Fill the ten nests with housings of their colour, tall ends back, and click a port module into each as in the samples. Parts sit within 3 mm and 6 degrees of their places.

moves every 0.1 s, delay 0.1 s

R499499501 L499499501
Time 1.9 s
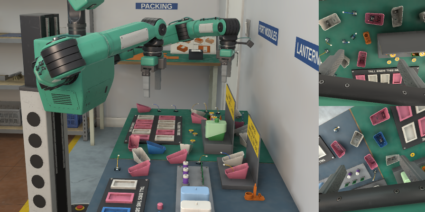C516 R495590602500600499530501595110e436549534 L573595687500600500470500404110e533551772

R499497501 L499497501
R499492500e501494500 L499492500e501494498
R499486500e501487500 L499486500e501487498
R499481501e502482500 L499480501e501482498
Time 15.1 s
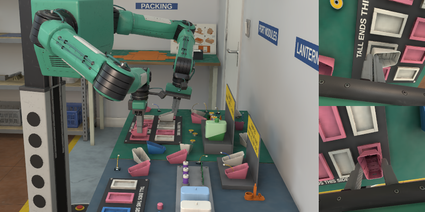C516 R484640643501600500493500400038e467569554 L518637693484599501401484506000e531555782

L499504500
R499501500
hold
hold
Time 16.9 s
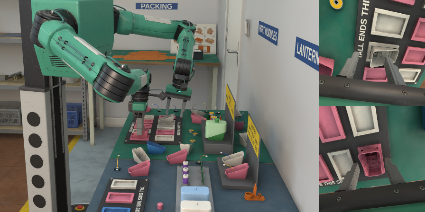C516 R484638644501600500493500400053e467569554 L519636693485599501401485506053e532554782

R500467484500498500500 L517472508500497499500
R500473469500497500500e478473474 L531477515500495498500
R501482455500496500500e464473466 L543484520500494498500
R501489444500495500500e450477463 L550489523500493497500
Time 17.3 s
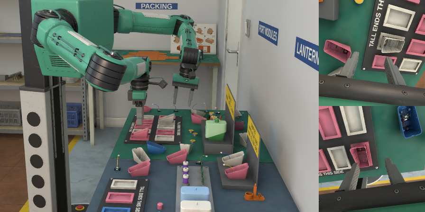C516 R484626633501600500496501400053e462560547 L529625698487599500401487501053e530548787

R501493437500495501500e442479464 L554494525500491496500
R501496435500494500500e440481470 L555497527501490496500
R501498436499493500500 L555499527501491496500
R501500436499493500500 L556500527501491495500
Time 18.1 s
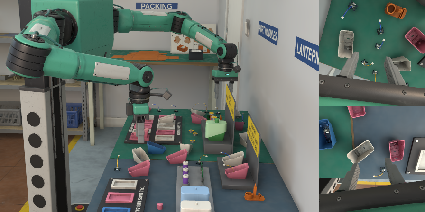C516 R485625578500600501515501401053e415546525 L579625721497600499404497473053e526544795

R501514464499497500500e489499499 L530515515501496497500
R500515479499498500500e499499500 L517515509
R500512491 L507512504500499499500
R499506498 L501506501
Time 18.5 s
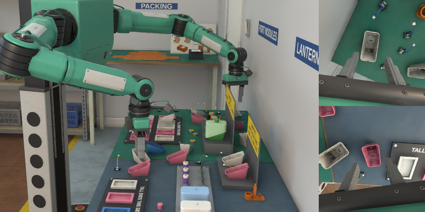C516 R486631564499600501519501402053e408545525 L590631727500600500405500469053e528547792

hold
hold
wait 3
R500498501
hold
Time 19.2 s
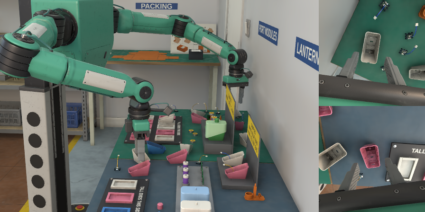C516 R486632563500600500519500402053e408545525 L590632727500600500405500468053e528548791

R499499501
hold
hold
R499506501 L501504498
R499514502 L503509497
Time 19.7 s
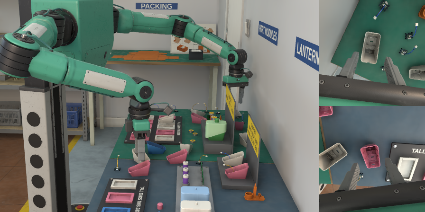C516 R486632564500600500519500402053e408545525 L590632727500600500405500468053e528548791

R499521501 L503513498
R499523501 L501514499
R499519501 L499515500
R499512501 L499514501
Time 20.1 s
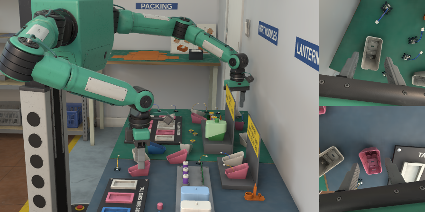C516 R486641564499600500519500402053e410548525 L592637725500600500405500468053e529551788

R499506500 L499514501
L499512501e502504494
L499506501
hold
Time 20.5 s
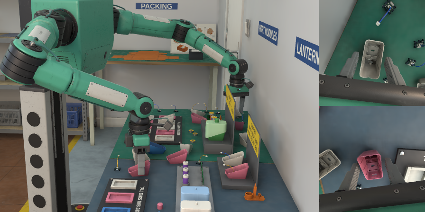C516 R486645564500600500519500402053e411550526 L592644726500600500405500468053e529554787

hold
hold
R499499501
R499499501500500500483 L499499500500500500482
hold
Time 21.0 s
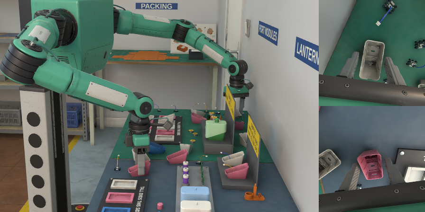C516 R486645564500600500519500402051e411550526 L592644726500600500405500468053e529554787

hold
hold
R499494500 L499494501
R499484500 L499485500
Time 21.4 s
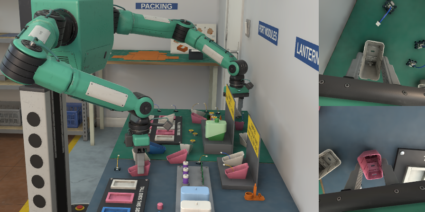C516 R485644564499600500519500402038e411550526 L591644726500600500405500468038e530554787

R499473501 L499474500
R499464501 L499465501
R499463506500501500500 L495463498500503500500
R499468514500503500500 L488467493500508500500e499484505
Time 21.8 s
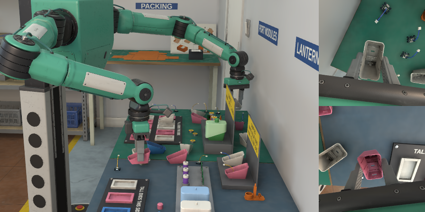C516 R485632564500600500518500402038e408547525 L591632725500600500405500469038e529549789

R498477526500505500500e510494500 L478475488500514500500
R498484540500507500500 L467481481500519500500
R498490551500509500500 L458487475500524500500
R497495557500511501500 L454492473500529501500
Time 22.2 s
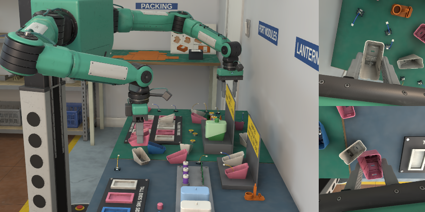C516 R485623578500600500509500400038e411544525 L580622718501600500400501493038e528544793

R496498554500510501500 L453495472500532501500e503497495
R497500546500508500500e538507509 L453497472500533501500e505497493
R498500535500505500500e531505508 L453497472500535500500e506499491
R498499524500503500500e522504507 L453498472499536500500e508500488
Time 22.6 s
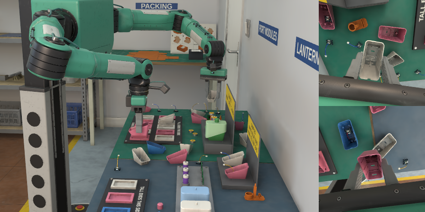C516 R484622600500600500496500400038e427548528 L560620706500600500409500541038e528542792

R498499514e513502504 L454499472500535501500e509500484
L455500473500535501500e510501478
R499499501501500500500 L454501472500535501500
L453502472500534500500
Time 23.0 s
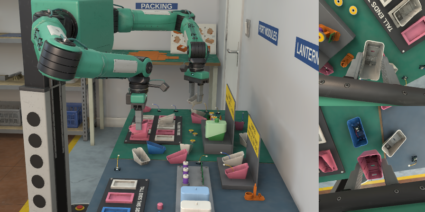C516 R484622605500600500494500400038e434549530 L539620694500600500444500583038e532542785

L453504472499531500500
L453506473499528501500
L458510476500524501500e510505465
L466514480500519500500e507509467
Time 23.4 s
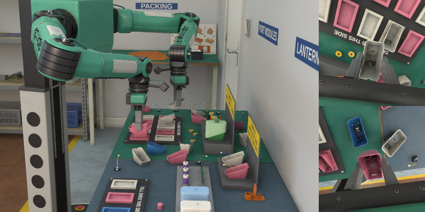C516 R484622605500600500494500400038e434549530 L519623681500600500488500599038e536544772

L476515486500513500500e504512475
L487515493500508500500e502511486
L495510498499504500500e500507495
L499504501e500501501
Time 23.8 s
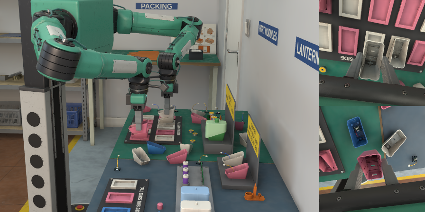C516 R484622605500600500494500400038e434549530 L510629676500600500506500600038e539548761

Le500499501
L499499501
hold
L499504502
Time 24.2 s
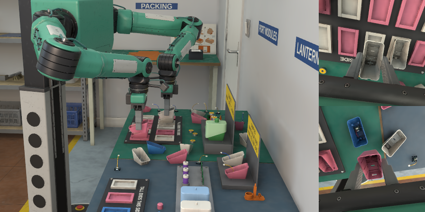C516 R484622605500600500494500400038e433549530 L510630676500600500506500600038e539548761

L500513503
L500521504500499499500
L499524503
L499520501
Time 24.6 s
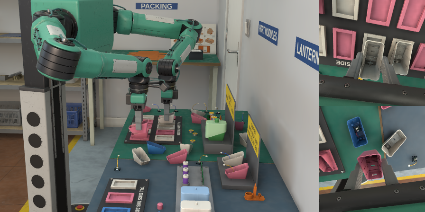C516 R484622605500600500494500400038e433549530 L510637677501600500506500600038e538552761

L499513500
L499507501
hold
hold
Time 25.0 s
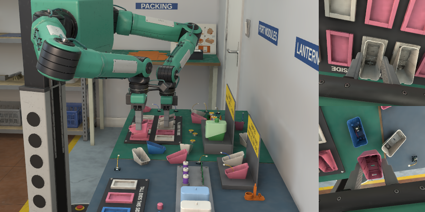C516 R484622605500600500494500400038e434549530 L510642677501600500505500600038e538556760

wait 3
L500500501
hold
hold
L499500501500500500515
hold
hold
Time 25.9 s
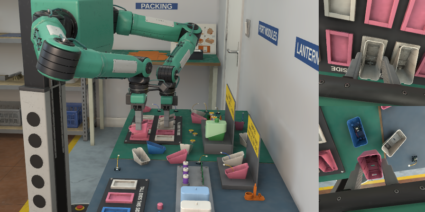C516 R484622605500600500494500400038e434549530 L510642677501600500505500600050e538556760

hold
R499499502 L500498501
R499499510 L500489501
R500498520 L500479501
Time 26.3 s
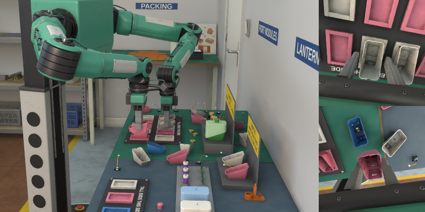C516 R484622605500600500494500400038e434549530 L510642677501600500505500600053e538556760

R500496534 L501471504499498500500
R500496547 L505468509499496500500
R500496555 L513474519500492500500
R500496559e557509536 L521482528500488500500
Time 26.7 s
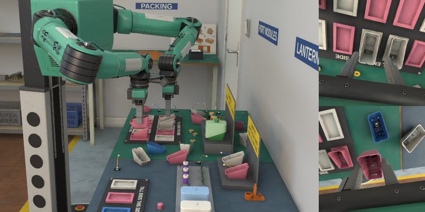C516 R484621622500600500494500400038e447552536 L512629679501600499501501600053e538550765

R500497559 L528489539500483501500
R500498558 L533494546500478501500
R500500558 L536497548501475500500e479493550
R500501558500500500500 L536499548501475500500e478493544
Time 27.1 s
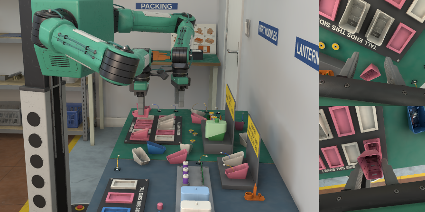C516 R485620648500600500494500400038e471557554 L526625697500600499472501596053e532545784

R499504555 L536501547500476500500e477494540
R499507552 L535503545500477500500
R500512542 L530506539501481500500
R499516530 L523511530501487500500
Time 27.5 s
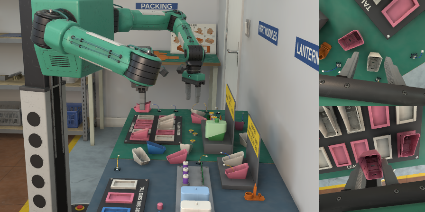C516 R485622669500600499494499400038e488563578 L540626716500600499443500582053e521543803

R499516516 L514513518500492499500
R499513506 L506512508500496499500
R499507501 L501507502
L500501500
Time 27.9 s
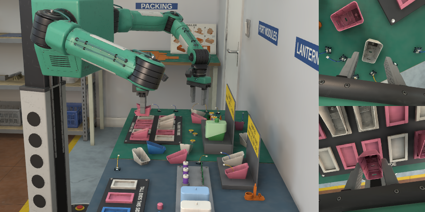C516 R486630679500600500494500400038e491569587 L548632725500600499431500573053e517545808

hold
hold
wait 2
L498499498
R499499498 L498498497
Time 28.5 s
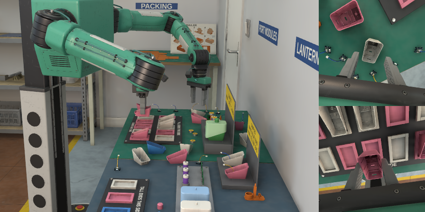C516 R486630678500600500494500400038e490569587 L548632725500600500432500573053e517545808

hold
hold
hold
R500510498501500500500e498502497 L501504502500504500500
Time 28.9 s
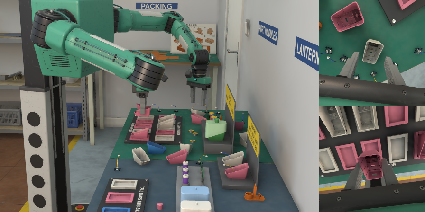C516 R486630678500600500494500400038e490569587 L548632725500600500432500573053e517545807

R501520497502500499500 L502510503501508500500
R500524498 L501519502501506500500
R499524499 L499525500
R499518499 L499522500
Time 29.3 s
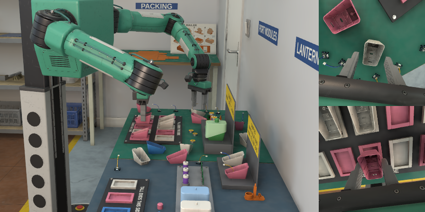C516 R486639677501600501494501400038e489572585 L549639726499600500438499578053e518547806

R499511500 L499514500e504504494
R499505499 L499506500
hold
hold
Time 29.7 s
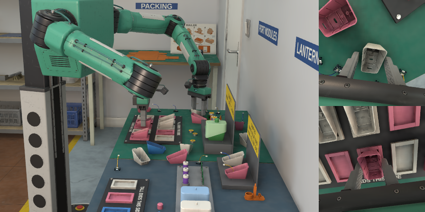C516 R486643677501600501494501400038e488575586 L549644726500600500438500578053e519549805

R499499500
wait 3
R499499499500500500515 L498499499500500500483
hold
hold
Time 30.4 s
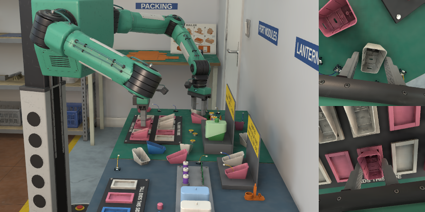C516 R486643678501600501494501400044e488575586 L549644726500600500438500578047e519549805

hold
R499496499 L499495500
R499487499 L499486500
R498477498500499500500 L499475499
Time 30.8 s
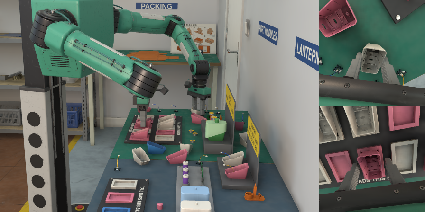C516 R486642677501600501494501400053e488575586 L549644726500600500438500578038e519549805

R498470496500496500500 L499465499
R499469489500492500500 L496462497500497500500
R499474476500485500500 L490466490500491500500
R499481463500478500500 L483473482500484500500e506490493
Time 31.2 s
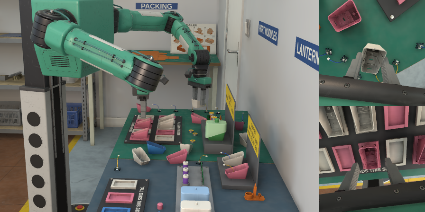C516 R486631675501600501500501400053e489568583 L548630725500600500436500577038e517544808

R499487452500472499500 L474480472500476500500
R498491447500466499500e474470453 L467486466501470500500
R498494446500462500500 L463491463501465500500
R499497448499461500500 L463495463500462500500
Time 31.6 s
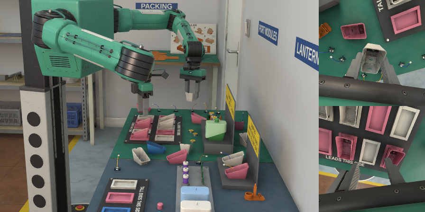C516 R486624656501600502541501409053e481556564 L538621714500600500414500551038e521541803

R499498449499460500500 L464497464500460500500
R500499449499459499500 L465498465500458500500
R500500449500459499500e459480466 L465498465500457500500e517512462
R499500449500459500500e457481470 L465499465500457500500e517511459
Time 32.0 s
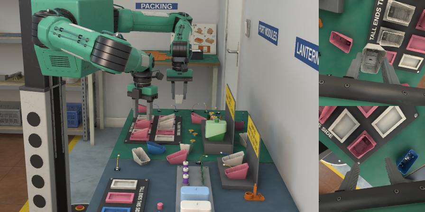C516 R486623633500600501586500449053e464546546 L522620698500600500400500492038e529546789

R499501448499459499500e456485473 L466500465500458500500e515513457
R499503447499461499500e455487477 L465501465500458500500
R500505447499464499500 L464502465500459500500
R500507450499467500500 L464503464500460500500
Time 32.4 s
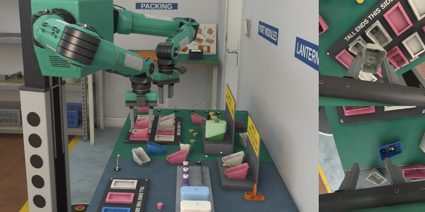C516 R486624610500600501600500508053e444539533 L507620683500600501425501434038e536551770

R499511457499474500500 L464506464500462500500
R499513468500481499500 L465509466500466500500
R500514482500488500500 L470514472499473500500
R500511493499494500500 L478516480499481500500
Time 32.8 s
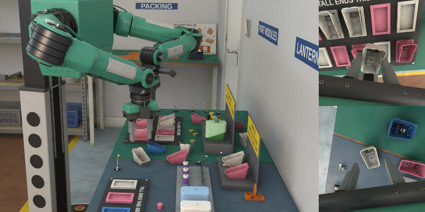C516 R486628592500600501590500544053e427539528 L493622668500600501467501406038e537563747

R500505500499497500500 L488516490500488500500
L495512497500493499500e498508494
L498506500e500501498
L499501501499500500500
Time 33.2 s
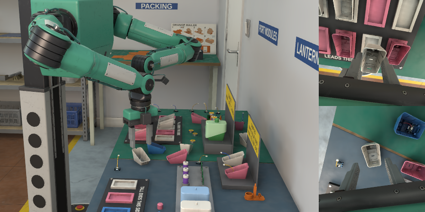C516 R486633588500600500585500552053e427540527 L485630660500600501494501400038e535570738

L500499501
hold
hold
hold
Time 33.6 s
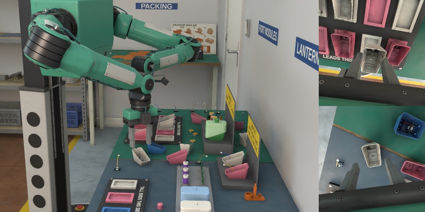C516 R486632588500600500585500552053e427540527 L485630660500600500494500400038e535570738

R500499502 L499499502
R500499503 L500500503
L500500503
hold
hold
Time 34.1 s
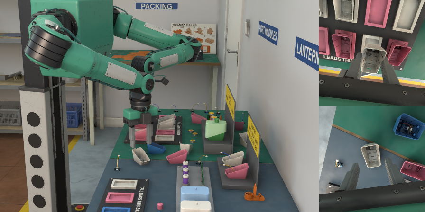C516 R486632589500600500585500552053e428540528 L485630660500600500494500400038e535570739

R499500501 L499501501
R499506502 L498509502500499499500
R499513503 L497518503
R499520502e510506503 L498522503
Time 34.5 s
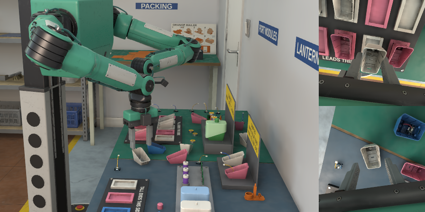C516 R486635589500600500585500552053e428540528 L485633661501600500495500400038e535571739

R499523502 L499523503
R499518501 L499517501
R499512501 L499511501
R499505501
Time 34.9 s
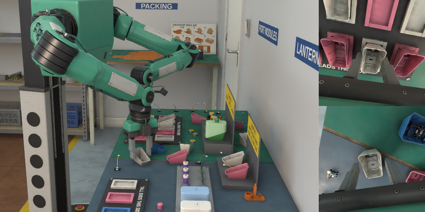C516 R486644589500600500585500552053e432544529 L484642661501600500495500400038e533576740

R499501501
L500501501
R500499501
L500499501
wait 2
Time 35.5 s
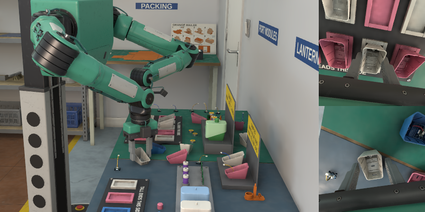C516 R486645589500600500585500552053e432545529 L484642661501600500495500400038e533577740

hold
R499499501500500500483 L499499501500500500515
hold
hold
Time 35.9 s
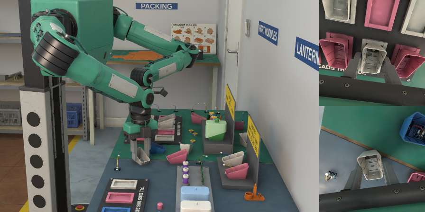C516 R486645589500600500585500552038e432545529 L484642661501600500495500400052e533577740

hold
R499498501
R499491501 L499492501
R500480501 L499482501
R500469501 L502473503
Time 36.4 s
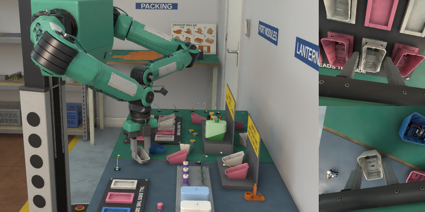C516 R486642589500600500585500552038e431544529 L484640661501600500495500400053e533576740

R500462502500502500500 L505467505
R503464510500510500500 L515469511500501500500
R506471519500519500500e514490504 L527476519500503500500e508476531
R511479530499529500500e529493509 L538484527500504500500e505476543
